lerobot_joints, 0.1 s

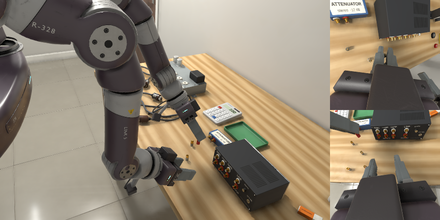R joints -7 49 54 82 -12 -60 -3, 515 -97 112, 78 27 -57, 34 -94 2, 44. L joints -8 72 7 78 -63 -24 71, 611 27 111, 47 -44 -77, -18 -90 40, 10. Torso joints 853. Camera 314 -551 637, 24 79 -56, 96 -26 5
{"right_j1.pos": -6.7, "right_j2.pos": 48.8, "right_j3.pos": 53.8, "right_j4.pos": 81.8, "right_j5.pos": -11.6, "right_j6.pos": -59.8, "right_j7.pos": -2.7, "right_grip.pos": 46, "left_j1.pos": -8.2, "left_j2.pos": 72.2, "left_j3.pos": 6.9, "left_j4.pos": 78.4, "left_j5.pos": -62.5, "left_j6.pos": -24.5, "left_j7.pos": 71.1, "left_grip.pos": 10, "t1.pos": 853.0}

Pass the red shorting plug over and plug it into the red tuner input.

{"right_j1.pos": -2.3, "right_j2.pos": 51.7, "right_j3.pos": 53.5, "right_j4.pos": 78.4, "right_j5.pos": -23.4, "right_j6.pos": -63.2, "right_j7.pos": -5.2, "right_grip.pos": 46, "left_j1.pos": -7.2, "left_j2.pos": 72.8, "left_j3.pos": 4.4, "left_j4.pos": 80.9, "left_j5.pos": -72.1, "left_j6.pos": -30.8, "left_j7.pos": 83.8, "left_grip.pos": 0, "t1.pos": 852.9}
